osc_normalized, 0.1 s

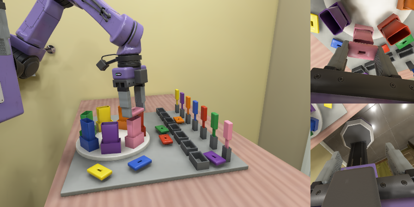R 334 -130 1177, 0 0 -100, 0 -100 0, 94. L 508 136 1005, 7 -2 -100, 39 92 0, 54. Base. Camera 646 -385 1174, -14 95 -27, 99 14 -1

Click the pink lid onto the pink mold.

[0.000, 0.000, 0.000, 0.000, 0.000, 0.000, -1.00, 0.000, 0.000, 0.000, 0.000, 0.000, 0.000, 0.09, 0.000, 0.000, 0.000]
